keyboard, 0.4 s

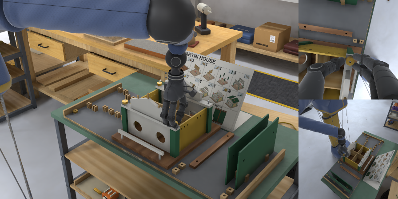R 81 772 1214, 0 100 -1, -60 0 -80, 21, tips 0 -21 176, 15 23 178, -15 23 178. Base. Camera 968, -1 49 87, 100 3 0

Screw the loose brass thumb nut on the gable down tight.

> a4 w1 q42 x1 thumb 0 1 1 middle 0 -1 0
